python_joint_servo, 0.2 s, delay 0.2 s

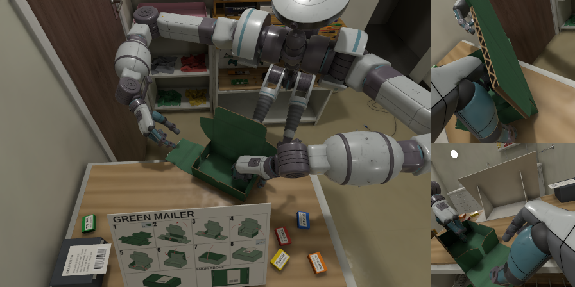R joints 85 89 -54 115 146 -39 -12, 623 -303 96, -16 78 -61, 93 33 17, 38, tips 22 16 154, 22 96 155, 9 54 93. L joints 140 43 -103 113 112 -49 -26, 645 7 36, -1 2 -100, -3 100 2, 46, tips 21 -13 153, 21 -103 154, 8 -54 93. Torso joints 242. Base. Camera 1091 73 818, -56 -24 -79, -40 91 1
right.servo_j([1.487, 1.549, -0.934, 2.015, 2.557, -0.673, -0.206])
right.gripper.move(0.038)
right.move_thumb(0.022, 0.016, 0.154)
right.move_index(0.022, 0.096, 0.155)
right.move_middle(0.009, 0.054, 0.093)
left.servo_j([2.439, 0.756, -1.801, 1.977, 1.951, -0.851, -0.461])
left.gripper.move(0.046)
left.move_thumb(0.021, -0.013, 0.153)
left.move_index(0.021, -0.103, 0.154)
left.move_middle(0.008, -0.054, 0.093)
torso.move(0.242)
base.move(0.000, 0.000, 0.000)

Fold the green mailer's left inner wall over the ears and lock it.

right.servo_j([1.559, 1.459, -0.898, 1.899, 2.442, -0.960, -0.356])
right.gripper.move(0.020)
right.move_thumb(0.021, 0.030, 0.154)
right.move_index(0.023, 0.085, 0.155)
right.move_middle(0.009, 0.054, 0.094)
left.servo_j([2.443, 0.739, -1.817, 1.972, 1.934, -0.862, -0.446])
left.gripper.move(0.049)
left.move_thumb(0.021, -0.012, 0.153)
left.move_index(0.021, -0.110, 0.154)
left.move_middle(0.008, -0.055, 0.093)
